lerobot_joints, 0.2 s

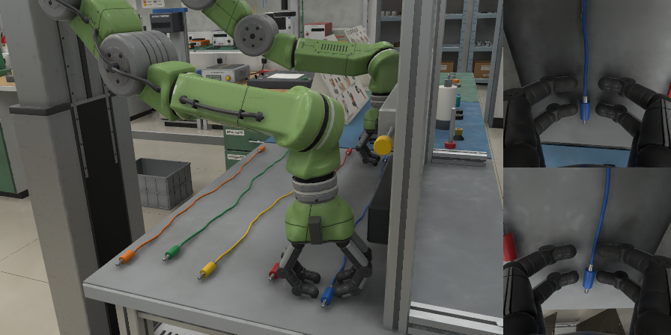R joints 12 20 15 50 154 94 130, 585 -293 0, 11 1 -99, 98 17 12, 21, tips 18 -19 130, 18 18 131, -18 18 131, -18 -18 131. L joints 9 23 14 46 151 96 142, 587 275 1, 6 0 -100, -100 0 -6, 22, tips 18 19 131, 18 -18 131, -18 -18 131, -18 18 131. Torso joints 806. Base. Camera 719 -853 395, -38 86 -33, 92 39 -5
{"right_j1.pos": 11.9, "right_j2.pos": 20.0, "right_j3.pos": 14.5, "right_j4.pos": 50.2, "right_j5.pos": 154.2, "right_j6.pos": 93.5, "right_j7.pos": 130.2, "right_grip.pos": 17, "right_thumb_x.pos": 18.4, "right_thumb_y.pos": -19.0, "right_thumb_z.pos": 130.5, "right_index_x.pos": 18.4, "right_index_y.pos": 18.4, "right_index_z.pos": 130.6, "right_middle_x.pos": -18.4, "right_middle_y.pos": 18.4, "right_middle_z.pos": 130.6, "right_ring_x.pos": -18.4, "right_ring_y.pos": -18.4, "right_ring_z.pos": 130.6, "left_j1.pos": 9.0, "left_j2.pos": 22.9, "left_j3.pos": 14.2, "left_j4.pos": 46.5, "left_j5.pos": 151.4, "left_j6.pos": 95.9, "left_j7.pos": 142.0, "left_grip.pos": 17, "left_thumb_x.pos": 18.4, "left_thumb_y.pos": 19.2, "left_thumb_z.pos": 130.9, "left_index_x.pos": 18.4, "left_index_y.pos": -18.4, "left_index_z.pos": 130.8, "left_middle_x.pos": -18.4, "left_middle_y.pos": -18.5, "left_middle_z.pos": 130.8, "left_ring_x.pos": -18.4, "left_ring_y.pos": 18.4, "left_ring_z.pos": 130.8, "t1.pos": 805.7, "forward.pos": 0.0, "left.pos": 0.0, "turn_left.pos": 0.0}

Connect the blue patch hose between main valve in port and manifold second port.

{"right_j1.pos": 11.8, "right_j2.pos": 22.0, "right_j3.pos": 12.7, "right_j4.pos": 48.0, "right_j5.pos": 155.4, "right_j6.pos": 90.8, "right_j7.pos": 131.2, "right_grip.pos": 17, "right_thumb_x.pos": 18.4, "right_thumb_y.pos": -19.3, "right_thumb_z.pos": 130.7, "right_index_x.pos": 18.4, "right_index_y.pos": 18.7, "right_index_z.pos": 130.7, "right_middle_x.pos": -18.4, "right_middle_y.pos": 18.7, "right_middle_z.pos": 130.7, "right_ring_x.pos": -18.4, "right_ring_y.pos": -18.7, "right_ring_z.pos": 130.7, "left_j1.pos": 8.9, "left_j2.pos": 25.2, "left_j3.pos": 11.9, "left_j4.pos": 44.2, "left_j5.pos": 152.9, "left_j6.pos": 92.5, "left_j7.pos": 143.6, "left_grip.pos": 18, "left_thumb_x.pos": 18.4, "left_thumb_y.pos": 19.2, "left_thumb_z.pos": 130.9, "left_index_x.pos": 18.4, "left_index_y.pos": -18.7, "left_index_z.pos": 130.9, "left_middle_x.pos": -18.4, "left_middle_y.pos": -18.7, "left_middle_z.pos": 130.9, "left_ring_x.pos": -18.4, "left_ring_y.pos": 18.7, "left_ring_z.pos": 130.9, "t1.pos": 805.6, "forward.pos": -0.2, "left.pos": 0.1, "turn_left.pos": 0.0}
